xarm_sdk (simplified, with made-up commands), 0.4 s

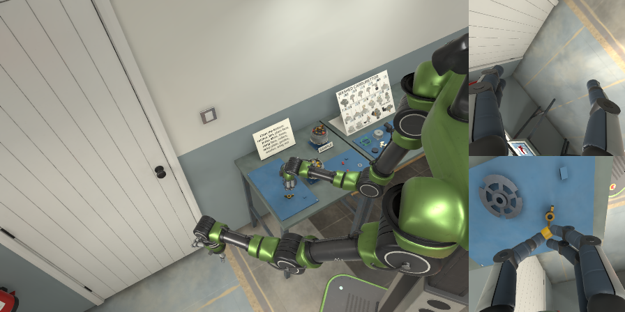R 541 -305 922, 3 6 -100, -66 75 3, 4, tips 0 -11 144, 12 13 146, -12 6 144. L 727 221 1018, 48 0 -88, -88 0 -48, 126, tips 0 75 145, 12 -74 147, -12 -74 147. Base. Camera 211 614 2184, 40 -58 -71, -89 -43 -15
right.set_servo_cartesian([541.4, -304.6, 921.9, 178.4, 3.9, -138.8])
right.set_gripper_position(24)
right.move_thumb(0.0, -11.3, 144.0)
right.move_index(11.5, 13.1, 146.4)
right.move_middle(-11.5, 5.7, 144.0)
left.set_servo_cartesian([726.7, 221.0, 1018.2, -151.5, 0.0, -90.0])
left.set_gripper_position(850)
left.move_thumb(0.0, 75.2, 145.4)
left.move_index(11.5, -74.1, 146.5)
left.move_middle(-11.5, -74.1, 146.5)
base.move(0.0, 0.0, 0.0)

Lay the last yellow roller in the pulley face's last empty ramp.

right.set_servo_cartesian([495.4, -408.8, 957.3, 174.9, 9.8, -146.9])
right.set_gripper_position(0)
right.move_thumb(0.0, -6.7, 142.0)
right.move_index(11.5, 5.0, 143.4)
right.move_middle(-11.5, 5.4, 143.8)
left.set_servo_cartesian([726.9, 220.5, 1018.4, -151.4, 0.1, -90.0])
base.move(0.0, -0.1, 0.0)
